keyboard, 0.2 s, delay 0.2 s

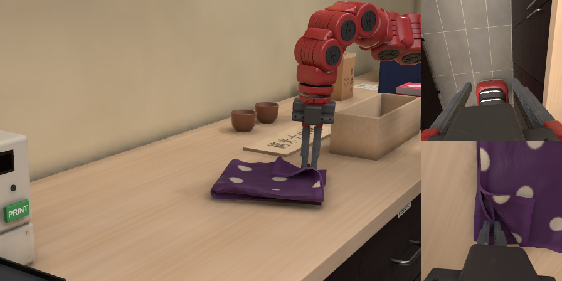R 203 380 1312, -3 100 1, -98 -3 20, 7. L 412 205 836, 0 100 0, -84 0 54, 80. Camera 407, 0 24 97, 100 -1 0

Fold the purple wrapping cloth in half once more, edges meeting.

R> a3 r15 w6 q1 x2
